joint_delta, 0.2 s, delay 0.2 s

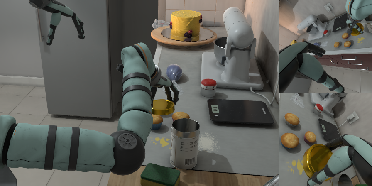R joints 71 48 -38 95 81 -106 81, 616 -183 140, 3 0 -100, 100 0 3, 80, tips 12 -10 103, 18 83 106, 3 82 106. L joints 139 48 -79 106 133 -108 124, 406 -9 343, 0 0 -100, -100 0 0, 81, tips 13 10 103, 18 -89 104, 3 -90 105. Torso joints 226. Camera -6 -886 636, 55 71 -44, 80 -61 0

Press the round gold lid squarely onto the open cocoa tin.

R493583554494572502425486t503540502i498479502m501490500
